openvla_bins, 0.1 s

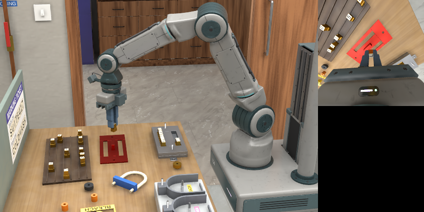R -160 59 1523, 0 92 39, 52 -33 79, 12. Base. Camera 737, 0 -92 -39

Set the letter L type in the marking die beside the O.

149 128 128 128 148 138 0 128 128 128
